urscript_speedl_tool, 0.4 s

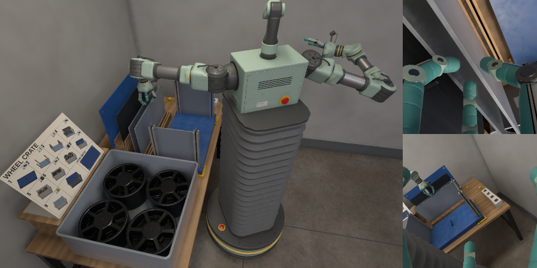R 581 655 1402, -86 13 50, 35 86 37, 142, tips 0 -82 146, 71 41 146, -71 41 146. L -359 941 1327, 0 100 0, 98 0 -20, 30, tips 0 23 147, 19 -11 146, -20 -12 147. Base. Camera 1892, -2 68 73, 100 3 0

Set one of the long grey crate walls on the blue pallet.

speedl(in_tool([0.000, 0.000, 0.000, 0.00, 0.00, 0.00]), a=5) # right
rq_move(0) # right
set_thumb([0.000, 0.000, 0.000]) # right
set_index([0.000, 0.000, 0.000]) # right
set_middle([0.000, 0.000, 0.000]) # right
speedl(in_tool([0.000, 0.000, 0.049, 0.02, 0.00, 0.00]), a=5) # left
rq_move(203) # left
set_thumb([0.000, 0.000, 0.000]) # left
set_index([0.000, 0.000, 0.000]) # left
set_middle([0.000, 0.000, 0.000]) # left
set_base([0.000, 0.000, 0.000])
